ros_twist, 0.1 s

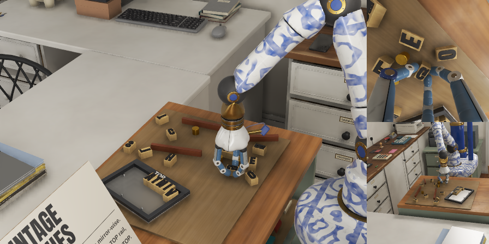R 426 23 32, -1 0 -100, -22 98 0, 20, tips 0 -30 147, 10 6 147, -10 6 146. Base. Camera -111 1139 988, 44 -72 -54, -87 -50 -5

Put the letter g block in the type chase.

twist: {linear: {x: 0.000, y: 0.000, z: 0.000}, angular: {x: 0.00, y: 0.00, z: 0.00}}
gripper: {position: 0.004}
thumb: {thumb_x: 0.000, thumb_y: 0.018, thumb_z: -0.010}
index: {index_x: 0.000, index_y: 0.000, index_z: 0.000}
middle: {middle_x: 0.000, middle_y: 0.000, middle_z: 0.000}
cmd_vel: {linear: {x: 0.000, y: 0.000}, angular: {z: 0.00}}
